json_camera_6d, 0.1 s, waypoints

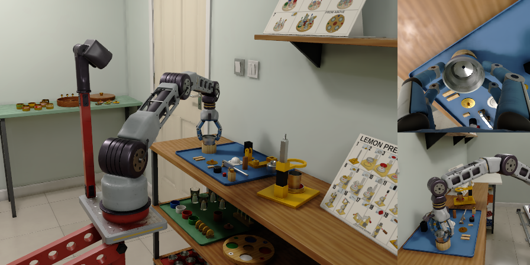R 53 23 1993, -1 96 27, 100 1 -1, 65, tips 18 -41 147, 18 40 147, -18 41 147, -18 -42 147. Base. Camera 1449, 1 -96 -26
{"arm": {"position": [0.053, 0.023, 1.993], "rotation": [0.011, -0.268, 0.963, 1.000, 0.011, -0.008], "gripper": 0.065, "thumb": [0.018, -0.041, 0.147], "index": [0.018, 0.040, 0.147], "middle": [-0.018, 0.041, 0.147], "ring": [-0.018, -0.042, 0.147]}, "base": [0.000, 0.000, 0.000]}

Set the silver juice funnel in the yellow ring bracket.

{"arm": {"position": [0.055, -0.004, 1.983], "rotation": [0.008, -0.264, 0.965, 1.000, 0.018, -0.004], "gripper": 0.050, "thumb": [0.018, -0.030, 0.146], "index": [0.018, 0.024, 0.145], "middle": [-0.018, 0.022, 0.144], "ring": [-0.018, -0.024, 0.145]}, "base": [0.000, 0.000, 0.000]}
